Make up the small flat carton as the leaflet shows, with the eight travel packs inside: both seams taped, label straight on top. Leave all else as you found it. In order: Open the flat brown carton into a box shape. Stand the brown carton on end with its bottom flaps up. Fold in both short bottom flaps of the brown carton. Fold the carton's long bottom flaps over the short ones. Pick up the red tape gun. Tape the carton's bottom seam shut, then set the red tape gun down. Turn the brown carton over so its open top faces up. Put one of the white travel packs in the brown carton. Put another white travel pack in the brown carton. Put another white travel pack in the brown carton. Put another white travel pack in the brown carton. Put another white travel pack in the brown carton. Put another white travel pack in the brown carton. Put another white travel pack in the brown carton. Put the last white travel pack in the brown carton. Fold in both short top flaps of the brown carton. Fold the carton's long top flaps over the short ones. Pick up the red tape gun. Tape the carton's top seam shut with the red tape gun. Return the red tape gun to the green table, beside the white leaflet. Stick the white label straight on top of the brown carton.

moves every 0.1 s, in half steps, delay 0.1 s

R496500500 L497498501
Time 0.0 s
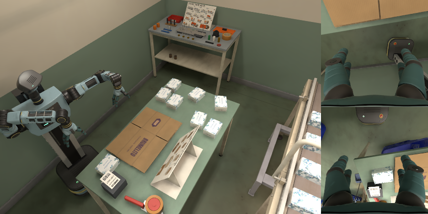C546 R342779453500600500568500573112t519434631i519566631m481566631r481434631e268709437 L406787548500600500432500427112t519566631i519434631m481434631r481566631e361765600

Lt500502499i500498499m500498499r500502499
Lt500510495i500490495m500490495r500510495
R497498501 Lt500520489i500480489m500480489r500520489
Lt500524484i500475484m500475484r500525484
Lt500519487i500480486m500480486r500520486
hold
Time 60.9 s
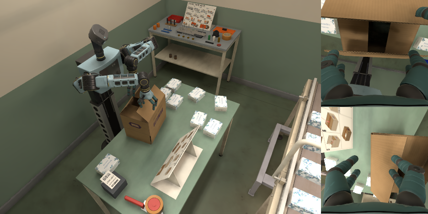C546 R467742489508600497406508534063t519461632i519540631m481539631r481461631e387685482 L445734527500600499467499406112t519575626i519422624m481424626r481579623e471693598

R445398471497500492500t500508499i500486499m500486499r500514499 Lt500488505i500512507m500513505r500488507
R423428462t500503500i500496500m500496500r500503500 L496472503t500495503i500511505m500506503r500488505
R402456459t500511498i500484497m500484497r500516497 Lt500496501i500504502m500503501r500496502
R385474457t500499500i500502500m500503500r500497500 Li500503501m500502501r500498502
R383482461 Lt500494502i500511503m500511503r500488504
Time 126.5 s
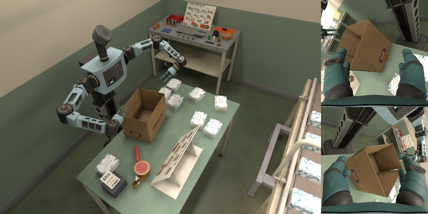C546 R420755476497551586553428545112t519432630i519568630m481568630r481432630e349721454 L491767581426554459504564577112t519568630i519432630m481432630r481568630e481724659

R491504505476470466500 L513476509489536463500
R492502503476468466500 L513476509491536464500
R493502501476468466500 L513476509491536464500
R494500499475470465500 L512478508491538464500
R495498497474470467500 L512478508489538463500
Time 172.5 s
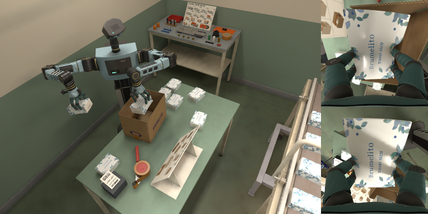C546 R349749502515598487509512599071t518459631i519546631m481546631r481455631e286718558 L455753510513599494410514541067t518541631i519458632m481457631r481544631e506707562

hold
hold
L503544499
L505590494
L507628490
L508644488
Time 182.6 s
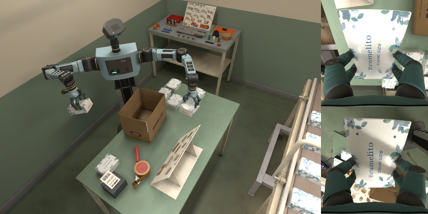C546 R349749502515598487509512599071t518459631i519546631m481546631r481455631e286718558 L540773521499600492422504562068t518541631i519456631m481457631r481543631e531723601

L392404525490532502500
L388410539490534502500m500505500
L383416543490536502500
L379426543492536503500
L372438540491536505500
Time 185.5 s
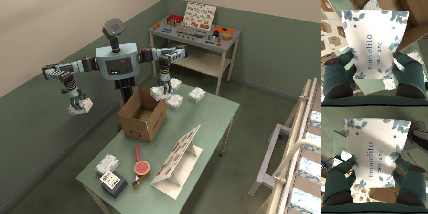C546 R349749502515598486509512599071t518459631i519546631m481546631r481455631e286718558 L493748531492598481452513587069t518541631i519456631m481456631r481543631e531719606

L387446471504478495500e467444399
L393454477504476495500e461444407
L404466487503472495500e459452420
L425484499503466495500
L441500511505460494500
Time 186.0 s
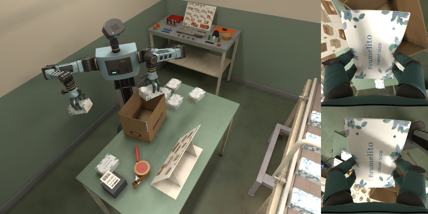C546 R349749502515598487509512599071t518459631i519546631m481546631r481455631e286718558 L473739525499599484439512578069t518541631i519456631m481456631r481543631e525709588

L454512517505456494500
L461520521505456494500
L469526523506456492500
L479536530508456493500
L500554540507458495500
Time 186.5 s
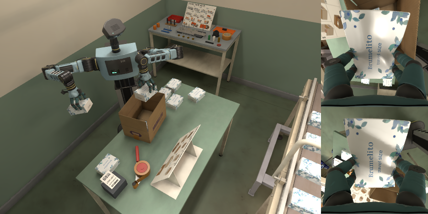C546 R349749502515598487509512599071t518459631i519546631m481546631r481455631e286719558 L464742528508599489420513558069t518541631i519456631m481456631r481543631e520705580

L520568550507462495500
L524556543504474497500
L517532528
hold
hold
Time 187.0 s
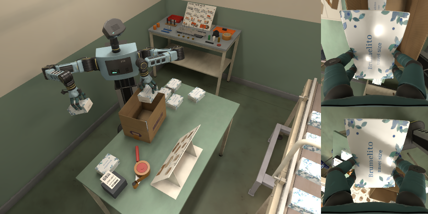C546 R349749502515598487509512599071t518459631i519546631m481546631r481455631e286719558 L467752535512599494410514541069t518541631i519456631m481456631r481543631e522708582

hold
hold
hold
hold
L503500504
L505500504
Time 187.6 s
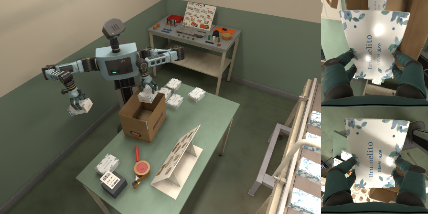C546 R349749502515598487509512599071t518459631i519546631m481546631r481455631e286719558 L467752535512599494410514541069t518541631i519456631m481456631r481543631e522708582

hold
hold
hold
hold
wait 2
L505544504
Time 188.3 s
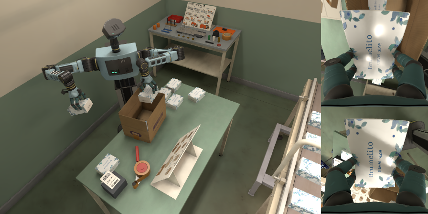C546 R349749502515598487509512599071t518459631i519546631m481546631r481455631e286719558 L467753536512599494410514541069t518541631i519456631m481456631r481543631e523708582

L510588507e509530504
L513626509e513542506
L515640510500500500500e513546506
L515644510
L515646510
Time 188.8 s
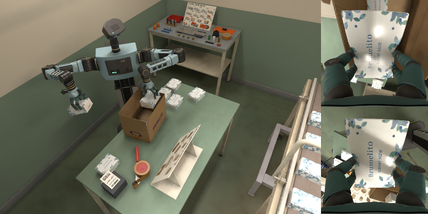C546 R349749502515598487509512599071t518459631i519546631m481546631r481455631e286718558 L469769536513599495410514541069t518541631i519456631m481456631r481543631e524714583

L515642510
L515640510
L515632510
L516624508
L514612507e493534488
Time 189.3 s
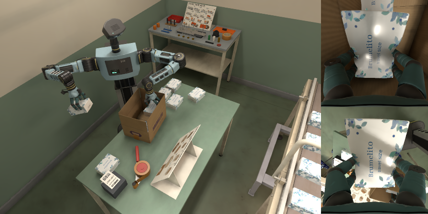C546 R349749502515598487509512599071t518459631i519546631m481546631r481455631e286719558 L472797537513599495410514541069t518541631i519456631m481456631r481543631e525724583

L511604505e490532484
L509592504
L505580504m500505500
L502560505t500502501i500500501m500500501r500501501
L497540505t500512501i500491501m500491501r500510501
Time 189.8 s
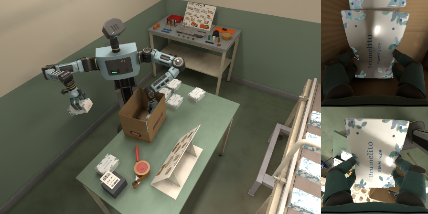C546 R349749502515598487509512599071t518459631i519545631m481546631r481455631e286718558 L474819538513599495410514541069t518541631i519456631m481456631r481544631e524732579

L496520505t500518500i500485500m500485500r500515500
L493506505t500516499i500486499m500486499r500514499
L493492505t500509499i500491499m500489499
L490480506m500495499r500504499
L491458505i500499500m500499500
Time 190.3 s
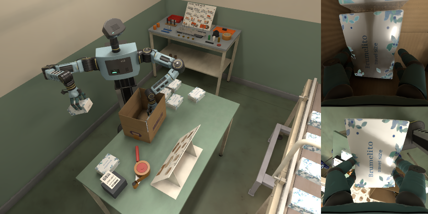C546 R349749502515598487509512599071t518459631i519545631m481546631r481455631e286718558 L473822538513599494410514541104t518560631i519440631m481440631r481560631e523733579

L489436504
L487408500501500503500t500499500
L484384497504500506500
L482368491505500509500
L481358489506500510500
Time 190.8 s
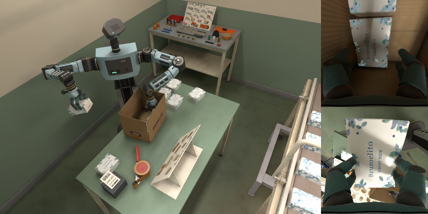C546 R349749502515598487509512599071t518459631i519545631m481546631r481455631e286718558 L470809538511599494410513541104t518560631i519439631m481439631r481560631e524729581

L481354489506500510500e498446504
L481352489506500510500e498442504
L481352489506500510500
L483354489505500509500t500507500i500494500m500494500r500506500
L485366490505494509500t500508499i500493499m500492499r500508499
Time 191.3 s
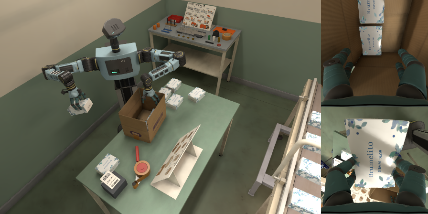C546 R349749502515598487509512599071t518459631i519545631m481546631r481455631e286718558 L466778535504600498409505541104t518560631i519439631m481439631r481561631e525716583

L489382490503484508500i500494499
L498406490504472506500i500497499m500497499r500503499
L505426489503460504500
L510438489502452501500
L511446487500450500500
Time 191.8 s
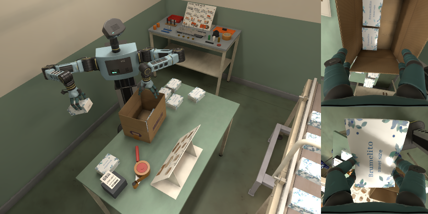C546 R349749502515598487509512599071t518459631i519545631m481546631r481455631e286718558 L465759533500600500404500529112t518567630i519433630m481432630r481568630e523711582

L514450489500448500500e490474497
L515454492500448500500
L528464498500448500500
L542478505500448500500
L564496516500448500500
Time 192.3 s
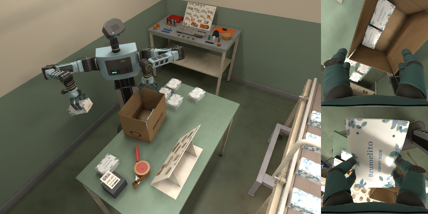C546 R349749502515598487509512599071t518459631i519545631m481546631r481455631e286718558 L468749531500600500400500495112t518567630i519432630m481432630r481568630e523707583

L579512525500448500500
L591524533501448498500
L597530539501448498500
L599532539501448498500
L601534540501448498500
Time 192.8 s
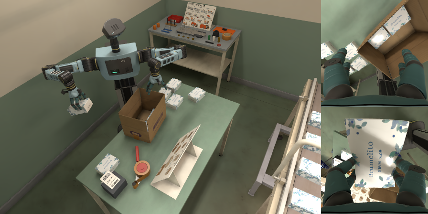C546 R349749502515598487509512599071t518459631i519545631m481546631r481455631e286718558 L483751535500600500408500460112t518567630i519432630m481432630r481568630e528712594

L601534538501448498500
L601534538501448498500
L601534538501448498500
L601534540501448498500
L601534540501448498500
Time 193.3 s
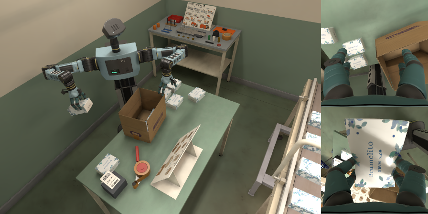C546 R349749502515598487509512599071t518459631i519545631m481546631r481455631e286718558 L503758542499600500428500430112t518567630i519432630m481432630r481568630e532721610

L601534540501448498500
L601534538501448498500
L601534538501448498500
L601532538499448497500
L599532539499448497500e490522539
